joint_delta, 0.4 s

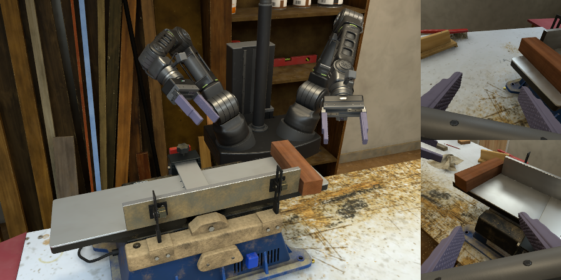R joints -10 -38 -32 115 14 59 90, 398 -356 289, 73 45 -52, 65 -68 33, 87. L joints -58 -2 -29 125 89 -12 69, 560 -1 249, 81 -40 -43, -48 -87 -10, 91. Torso joints 536. Camera 1299 -598 730, -84 24 -48, 28 96 -1

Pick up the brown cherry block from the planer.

R421520482458501579411503 L506602700381639246580500 T501
